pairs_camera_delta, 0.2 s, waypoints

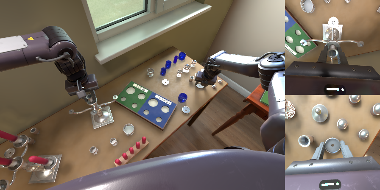R 387 -68 888, 10 33 94, 93 31 -20, 45. L -236 13 602, 0 56 83, -95 27 -18, 26. Base. Camera 1499, 0 -55 -83

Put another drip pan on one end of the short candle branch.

R: position x=+0 y=+0 z=+1 rotation rx=-0.3 ry=-0.1 rz=+0.0 grip=-10 | L: position x=+0 y=-1 z=+0 rotation rx=-0.1 ry=+19.6 rz=+29.1 grip=-26 | base forward=+0 left=+0 turn_left=+0.0
